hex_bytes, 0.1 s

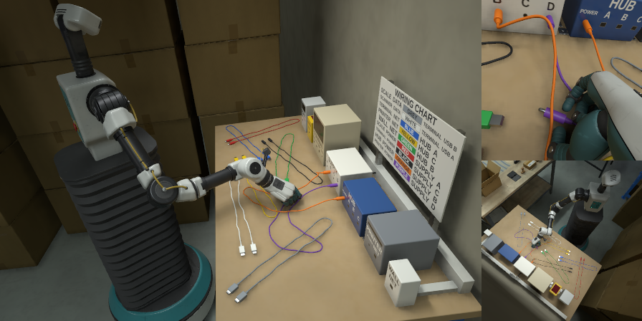R 99 822 996, 16 93 32, 89 0 -45, 12, tips 17 28 106, 18 66 107, 6 43 74, -10 40 66, -22 39 60. Base. Camera 1658, -6 53 84, 99 10 0

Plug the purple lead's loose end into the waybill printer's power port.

84780081B800800800DEF800800800800800800800800800800800800800800800800800800
